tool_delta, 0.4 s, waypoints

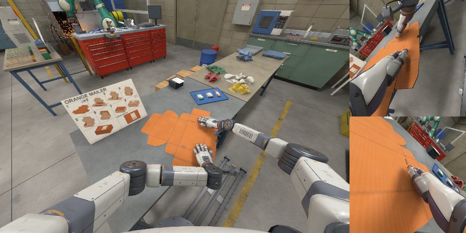R 243 689 554, -10 98 15, -57 -18 80, 30, tips 55 104 74, 27 144 97, 10 154 101, -17 145 97, -40 123 85. L 174 688 310, 0 98 20, 1 20 -98, 29, tips 56 -104 74, 26 -143 97, 8 -151 104, -18 -145 97, -39 -118 91. Base. Head -2 45. Camera 1460, 0 70 71, 100 0 0

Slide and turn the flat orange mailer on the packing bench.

R492496508504501505485t500500500i500499500m491490511r500500500 L491495511492500502485t500500500i500500500m498513512r500500500l499495494 B500500500
